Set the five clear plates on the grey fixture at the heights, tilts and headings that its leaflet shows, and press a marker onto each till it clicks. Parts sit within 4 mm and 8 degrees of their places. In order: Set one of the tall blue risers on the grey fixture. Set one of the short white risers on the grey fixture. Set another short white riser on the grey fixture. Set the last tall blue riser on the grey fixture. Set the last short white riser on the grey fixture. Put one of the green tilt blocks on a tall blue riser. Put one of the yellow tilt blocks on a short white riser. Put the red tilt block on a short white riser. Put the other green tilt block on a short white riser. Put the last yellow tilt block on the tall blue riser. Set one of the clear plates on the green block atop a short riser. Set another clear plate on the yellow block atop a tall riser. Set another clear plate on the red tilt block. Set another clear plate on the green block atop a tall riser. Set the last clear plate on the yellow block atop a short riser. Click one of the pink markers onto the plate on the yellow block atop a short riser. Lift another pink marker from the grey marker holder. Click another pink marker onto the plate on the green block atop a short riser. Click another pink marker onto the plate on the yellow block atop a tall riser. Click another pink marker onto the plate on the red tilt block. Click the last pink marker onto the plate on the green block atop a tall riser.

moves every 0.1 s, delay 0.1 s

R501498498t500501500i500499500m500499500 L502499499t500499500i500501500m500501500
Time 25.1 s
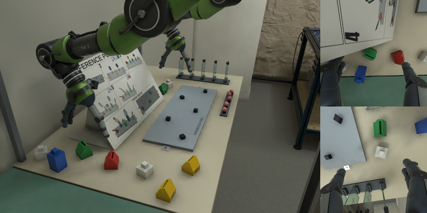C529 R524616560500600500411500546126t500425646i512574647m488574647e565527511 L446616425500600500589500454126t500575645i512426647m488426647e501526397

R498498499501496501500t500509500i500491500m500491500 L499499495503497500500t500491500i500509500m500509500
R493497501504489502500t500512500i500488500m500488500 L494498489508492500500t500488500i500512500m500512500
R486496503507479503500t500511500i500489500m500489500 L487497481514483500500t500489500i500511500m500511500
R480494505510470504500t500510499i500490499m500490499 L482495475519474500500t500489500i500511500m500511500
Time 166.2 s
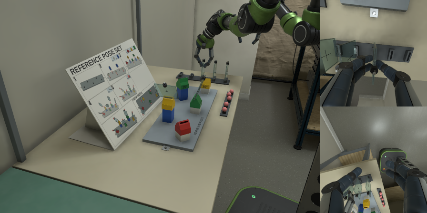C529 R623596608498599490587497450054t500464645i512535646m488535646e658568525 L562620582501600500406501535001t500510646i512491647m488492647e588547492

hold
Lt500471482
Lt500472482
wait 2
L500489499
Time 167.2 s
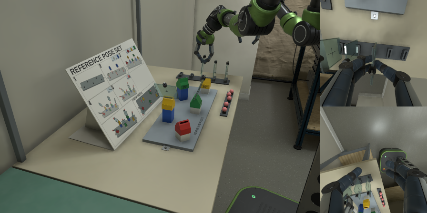C529 R623597608498599490587497450054t500464645i512535646m488535646e658568525 L561613581502600502405501532000t500508644i512492646m488493646e588549490

L482466454508480490500
L479467443509478489500
L477469437509478489500
L475471432509478489500
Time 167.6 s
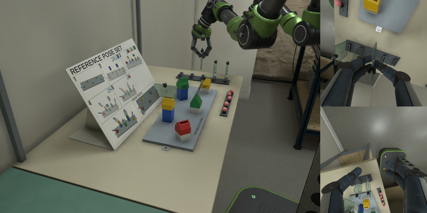C529 R623596608498599490587497450054t500464645i512535646m488535646e658568525 L555602567511598513401510511000t500508644i512492646m488493646e585557476

L475474430508478489500
L475475428508478489500
L475476427508478489500
L475477426509478489500
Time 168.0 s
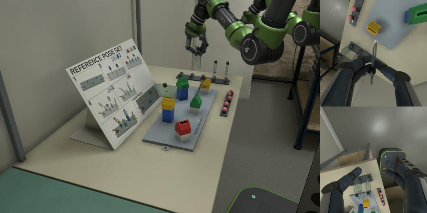C529 R623597608498599490587497450054t500464645i512535646m488535646e658568525 L545592541519594529404525485000t500508644i512492646m488493646e585565454

L475478425509478489500t500473484i500523487m500525486
L476479424509478490500
L478480424508478490500
L480481424508478490500
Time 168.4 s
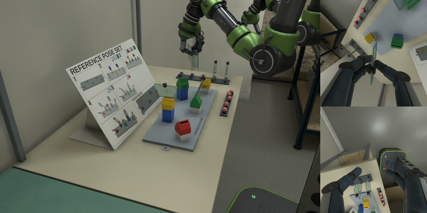C529 R623596608498599490587497450054t500464645i512535646m488535646e658568525 L538585520521588542413537467000t500508644i512492646m488493646e588567442

L482483424508478490500
L485486423508477491500
L488490423507477490500
L493495422507477490500
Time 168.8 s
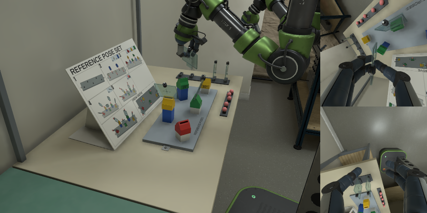C529 R623596608498599490587497450054t500464645i512535646m488535646e658568525 L531579492518580557432552449000t500508644i512492646m488493646e598568431

L499501422506478489500
L505508424505477489500
L509514425505477489500
L511519427505476489500
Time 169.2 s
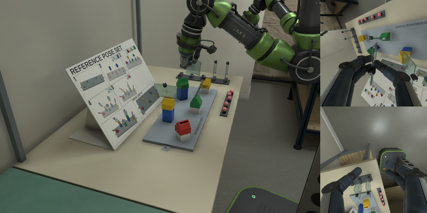C529 R623596608498599490587497450054t500464645i512535646m488535646e658568525 L530580470512574566451562439000t500508644i512492646m488493646e606567431

L513523429505475489500
L512526432505473489500
L510529435505470491500
L506532441505466494500
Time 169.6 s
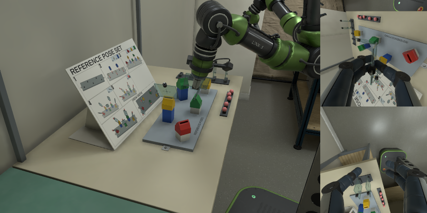C529 R623596608498599490587497450054t500464645i512535646m488535646e658568525 L533587447501569573479571433000t500508644i512492646m488493646e615566438

L503535448504463497500
L501536459504461499500
L499536470503462501500
L498531482503468502500
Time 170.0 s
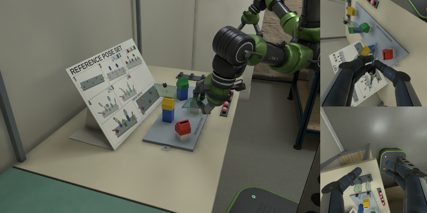C529 R623596608498599490587497450054t500464645i512535646m488535646e658568525 L533598430472565571510575435000t500508644i512492646m488493646e617564447

L498525492502476502500
L499515497501485501500
hold
hold
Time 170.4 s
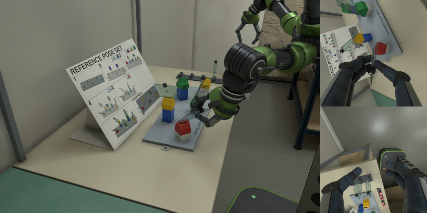C529 R623596608498599490587497450054t500464645i512535646m488535646e658568525 L532605427453562563525577442000t500508644i512492646m488493646e622562454

hold
Lt500474484i500524486m500526485
L500500499
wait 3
L500501499
hold
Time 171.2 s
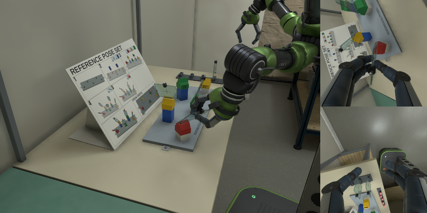C529 R623596608498599490587497450054t500464645i512535646m488535646e658568525 L532606427453563562525577442000t500508644i512492646m488493646e622561454

hold
hold
L501500501500501502500
L500500503501502503500
L500502504
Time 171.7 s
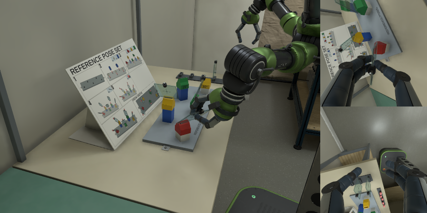C529 R623596608498599490587497450054t500464645i512535646m488535646e658568525 L532606427452562562524577442000t500508644i512492646m488493646e622561454

L500503504
L501504504
L501503504
L502503503501501499500t500474485
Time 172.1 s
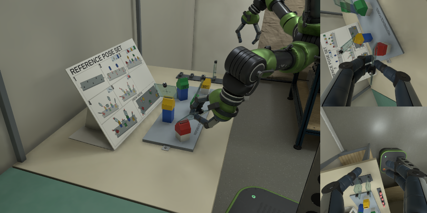C529 R623596608498599490587497450054t500464645i512535646m488535646e658568525 L532607429452561563522578442000t500508644i512492646m488493646e623561455

L501502502501503497500
L497502499503506494500
L492502498504509492500
L489503497504509492500
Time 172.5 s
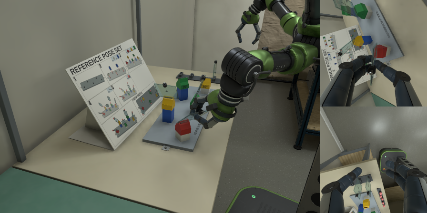C529 R623596608498599490587497450054t500464645i512535646m488535646e658568525 L531608430459562567523578443000t500508644i512492646m488493646e620563451

L490504499503507494500
L493505502
L496506504501502498500
hold
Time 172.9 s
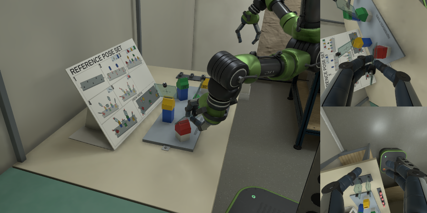C529 R623596608498599490587497450054t500464645i512535646m488535646e658568525 L528610431467562571524579443000t500508644i512492646m488493646e615565446

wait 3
Lt500487494i500513494m500514494
Lt500500499i500501500m500501500
Lt500501500i500499500m500499500
Lt500502500i500497500m500497500
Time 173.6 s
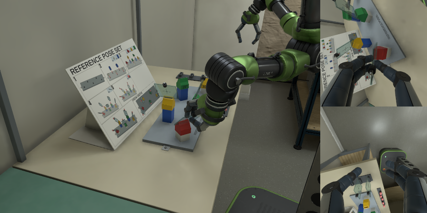C529 R623596608498599490587497450054t500464645i512535646m488535646e658568525 L528611431467562571525579443000t500509644i512492646m488492647e615565446

Lt500503500i500496500m500496500
Lt500508500i500492499m500490499
Lt500510500i500491500
Lt500508501
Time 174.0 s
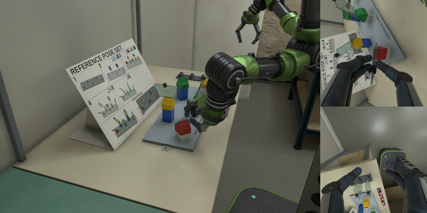C529 R623596608498599490587497450054t500464645i512535646m488535646e658568525 L528611431467562571525579443008t500513644i512488646m488488647e615565446

Lt500503501
Lt500501501
L502495495
L506487488
